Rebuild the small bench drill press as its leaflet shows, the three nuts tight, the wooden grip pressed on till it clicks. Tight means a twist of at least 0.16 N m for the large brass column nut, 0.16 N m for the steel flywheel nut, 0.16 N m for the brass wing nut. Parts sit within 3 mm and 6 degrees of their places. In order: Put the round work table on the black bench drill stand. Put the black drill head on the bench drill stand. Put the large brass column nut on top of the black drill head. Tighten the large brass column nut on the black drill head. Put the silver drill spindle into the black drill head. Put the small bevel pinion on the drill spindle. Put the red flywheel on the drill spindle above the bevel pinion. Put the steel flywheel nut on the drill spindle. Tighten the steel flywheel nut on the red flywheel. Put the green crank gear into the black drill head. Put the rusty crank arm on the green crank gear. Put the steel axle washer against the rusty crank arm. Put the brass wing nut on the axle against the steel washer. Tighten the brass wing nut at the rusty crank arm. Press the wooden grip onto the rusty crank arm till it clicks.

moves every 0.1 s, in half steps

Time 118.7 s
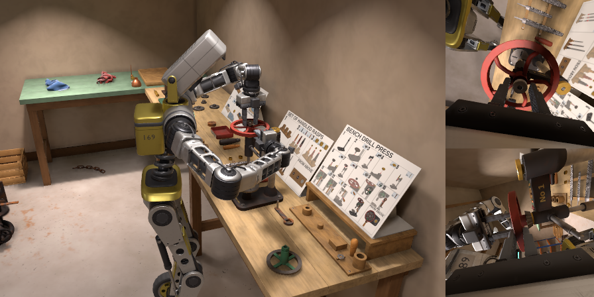C526 R540660615466500594501600500015e510655511 L535656630501600500591499540039e522620699

L500500500500450500500e492482502
L500500500500408500500
L500500500500388500500
L500500500498386500500
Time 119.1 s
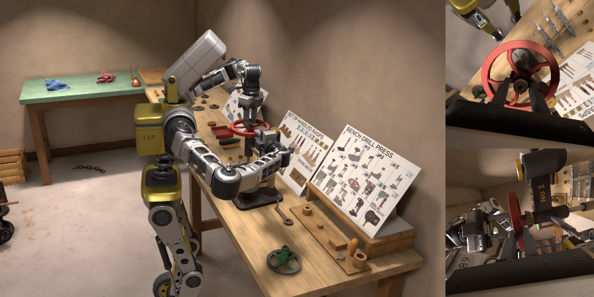C526 R540660615466500594501600500015e510655511 L535656630501600500554499584039e520616699

L500498500498384500500e484470504
L500500500500384500500
L500500500500384500500
L500500500498386500500e482470500
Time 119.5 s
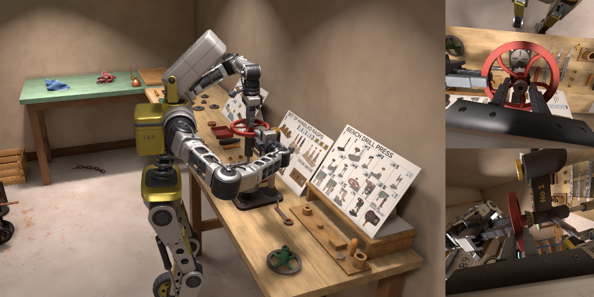C526 R540660615466500594501600500015e510656511 L535656630501600500470500595039e517610699

L500500502498386500500
L500500502500384500500
L500500500500384500500e478466494
L500500500498384500500
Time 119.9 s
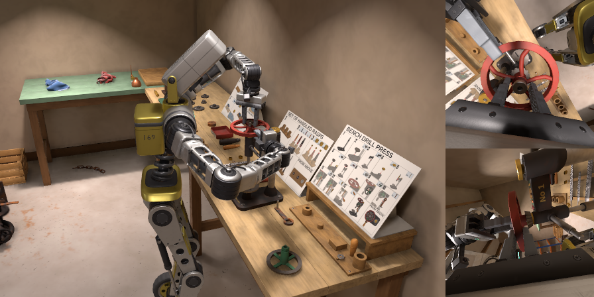C526 R540660615466500594501600500015e510655511 L535656630501600500408500538039e513603699

L500498500498386500500
L500498500500386500500e474466488
L500500500500384500500
L500500500500384500500
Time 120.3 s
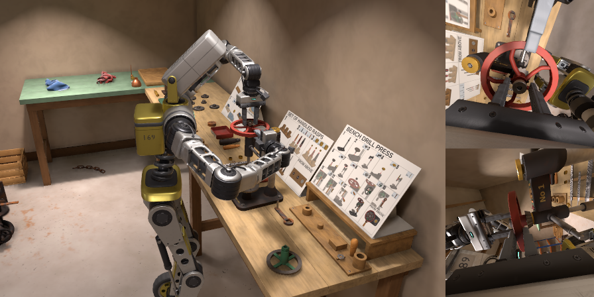C526 R540660615466500594501600500015e510656511 L535656630501600500411500453039e507596697

L500500500500386500500e470466483
L500500500500386500500
L500500500500384500500
L500500500500384500500e464468475
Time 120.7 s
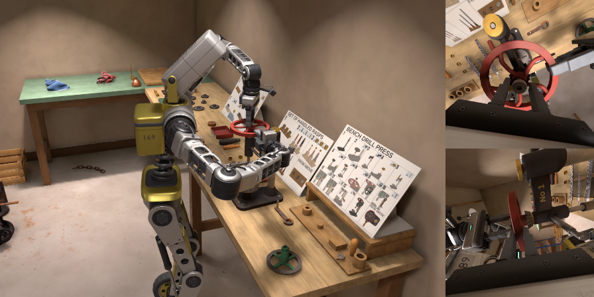C526 R540660615466500594501600500015e510655511 L535656630500600500479500402039e501589692

L500498500500386498500
L500500500500386500500
L500500500498386500500e478482480
L500500500498392500500e492494494
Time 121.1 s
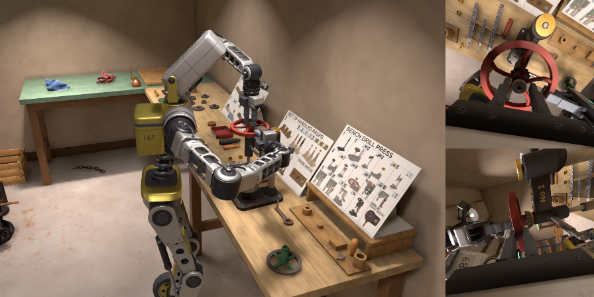C526 R540660615466500594501600500015e510655511 L535656630501600500561499421039e494583687

L500500502500434500500
L500500500500478500500e504502502
L500500498500496500500
hold
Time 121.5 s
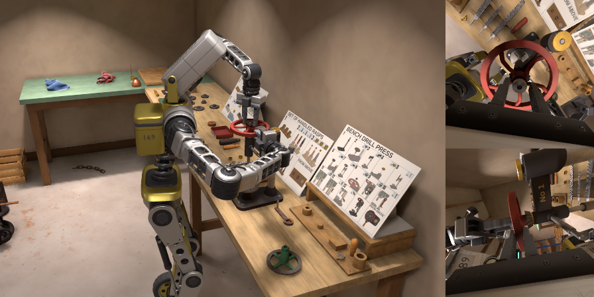C526 R540660615466500594501600500015e510655511 L535656630501600500582499443039e494583687

hold
L500500502500502500461
hold
L500500500500500500500
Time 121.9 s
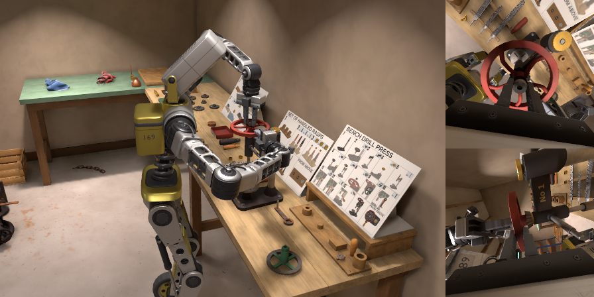C526 R540660615466500594501600500015e510655511 L535656630501600500582499442026e494583687

hold
L500500500500508500500
L500500500500548500500
L500500500502592500500
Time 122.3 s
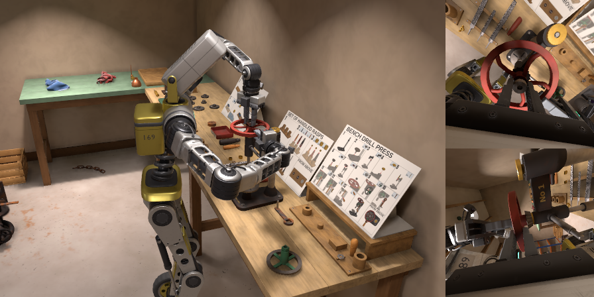C526 R540660615466500594501600500015e510655511 L535656630501600500565499424026e495584689

L500500500502614500500
L500500500500616500500
L500500500500616500500e530530521
L500500500500616500500
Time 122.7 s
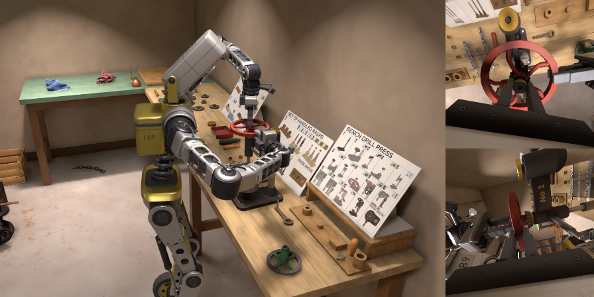C526 R540660615466500594501600500015e510655511 L535656630501600500483500402026e503591694

L500500498500616500500
L500500498500616500500
L500500498500616500500e526532514
L500500498500616500500
